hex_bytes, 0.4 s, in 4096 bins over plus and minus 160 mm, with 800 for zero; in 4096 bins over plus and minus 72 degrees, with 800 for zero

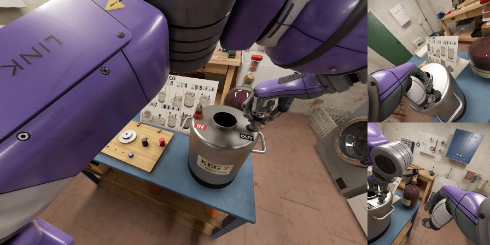R 405 130 138, -25 93 27, 21 -21 95, 20, tips 15 29 125, 24 64 125, 6 64 125, -10 40 66. L 205 218 255, -3 100 0, 82 2 -57, 16, tips 16 -32 124, 24 -64 125, 7 -63 125, -10 -43 56. Base. Head 18 43. Camera 522, 0 68 74, 100 0 0

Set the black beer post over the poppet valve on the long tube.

800800800800800800CAC800800800800800800800800800800800800801805865800800800FBC800800800800800800800800800800800800800800800800800
